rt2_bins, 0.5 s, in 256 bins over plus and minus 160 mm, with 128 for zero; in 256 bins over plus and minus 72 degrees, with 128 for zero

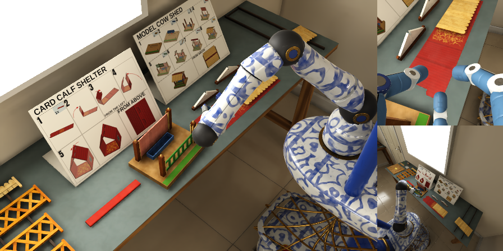R 419 225 139, 39 -73 -56, -88 -11 -47, 34, tips 0 -25 147, 22 13 147, -21 13 147. Base. Camera -185 1017 1207, 45 -48 -75, -73 -69 0

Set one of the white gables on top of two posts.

0 183 73 124 165 174 124 194 128 128 128 128 128 128 128 128 128 128 128 128
